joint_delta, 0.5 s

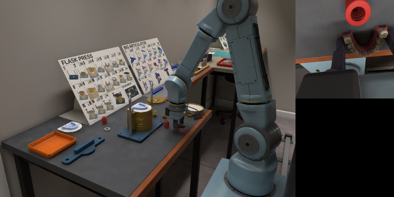R joints 17 12 10 141 -13 32 -16, 360 -45 14, 0 0 -100, 6 -100 0, 60. Torso joints 423. Camera 4 786 483, 47 -81 -35, -86 -51 0

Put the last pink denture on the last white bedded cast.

R502477504486499543482490
